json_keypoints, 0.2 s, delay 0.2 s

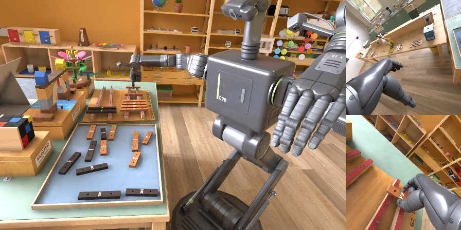R 25 -841 66, 0 0 -100, -49 -87 0, 10, tips 16 29 124, 15 64 125, 7 44 67, -10 41 60, -22 40 55. L 413 340 404, 0 0 -100, -100 0 0, 96, tips 15 12 123, 21 -106 124, 4 -106 125, -13 -107 122, -28 -104 102. Base. Camera 805 450 586, -60 -67 -44, -76 65 7
{"right": {"points": [25.6, -841.2, 186.0, 32.8, -828.0, 66.0, 18.0, -854.2, 66.0], "thumb": [15.7, 29.3, 124.2], "index": [15.0, 64.3, 125.4], "middle": [6.7, 44.4, 67.4], "ring": [-9.9, 41.3, 59.9], "little": [-21.5, 39.9, 54.7]}, "left": {"points": [413.5, 340.3, 523.6, 355.5, 340.2, 403.6, 471.5, 340.4, 403.6], "thumb": [15.1, 12.0, 123.1], "index": [21.1, -105.7, 124.2], "middle": [4.0, -106.2, 125.3], "ring": [-12.5, -106.9, 121.5], "little": [-28.1, -104.4, 102.2]}, "base": [0.0, 0.0, 0.000]}

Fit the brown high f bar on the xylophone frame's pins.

{"right": {"points": [25.2, -841.1, 181.3, 30.0, -832.4, 61.3, 20.1, -849.8, 61.3], "thumb": [15.7, 32.3, 124.2], "index": [16.0, 61.3, 125.4], "middle": [6.6, 44.4, 67.4], "ring": [-9.9, 41.4, 59.6], "little": [-21.2, 40.0, 54.7]}, "left": {"points": [413.8, 340.3, 523.6, 355.6, 340.2, 403.7, 471.6, 340.4, 403.6]}}
